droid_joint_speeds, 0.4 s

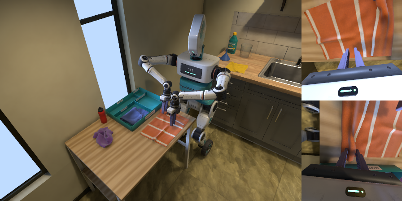R joints 106 27 -123 124 -109 62 8, 393 -100 28, 25 2 -97, 97 7 25, 32. L joints 97 22 -104 92 87 -75 -18, 506 72 69, 15 0 -99, -99 -2 -15, 20. Torso joints 331. Base. Camera 1356 675 1132, -56 -55 -62, -65 75 -7

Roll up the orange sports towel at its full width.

[0.06, -0.03, 0.01, -0.08, 0.13, 0.00, -0.06, 0.75, 0.00, 0.00, 0.00, 0.00, 0.00, 0.00, 0.00, 0.85, 0.001, 0.000, 0.000, 0.000]
